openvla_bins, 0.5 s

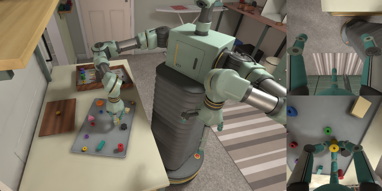R -148 131 939, -3 75 66, 89 32 -32, 23, tips 0 -19 148, 16 9 148, -18 10 148. L 220 140 643, -3 75 66, -69 -49 53, 142, tips 0 82 147, 71 -41 147, -71 -41 147. Base. Camera 764, 3 -75 -66

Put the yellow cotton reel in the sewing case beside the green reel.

128 120 122 128 128 128 11 128 135 124 120 124 122 137 123 122 128 128 128 128 128 128 255 128 128 128 128 128 128 128 128 128 128 128 128
